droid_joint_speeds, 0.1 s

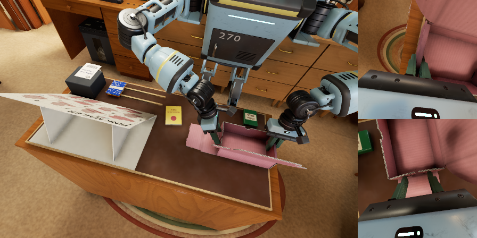R joints 115 28 -106 98 91 -43 -24, 514 -12 57, 9 50 -86, 99 0 10, 50. L joints 129 41 -124 114 69 -58 81, 503 201 43, 27 0 -96, 1 -100 0, 9. Torso joints 384. Base. Camera 894 -115 625, -58 -9 -81, -25 97 7

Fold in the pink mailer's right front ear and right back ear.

[0.07, -0.32, -0.02, -0.20, 0.05, -0.19, 0.14, 0.50, 0.00, 0.00, 0.00, 0.00, 0.00, 0.00, 0.00, 0.94, -0.001, 0.000, 0.000, 0.00]
